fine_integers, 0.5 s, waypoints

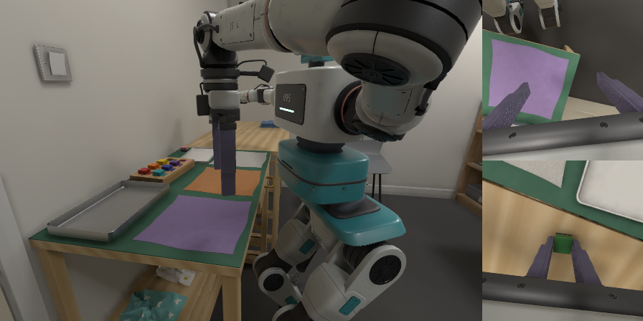R 246 -766 25, 0 0 -100, 98 -18 0, 33. L 350 175 183, 0 0 -100, 0 100 0, 128. Base. Camera 403 622 357, -19 -93 -31, -98 20 -1
24611,-76609,2499,24124,20117,-23,3347,34974,17486,18262,-5,31416,0,12800,0,0,0

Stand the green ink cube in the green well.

24612,-76609,3146,24121,20113,-19,2666,34973,17486,18262,-5,31416,-2,12800,-13,-4,1
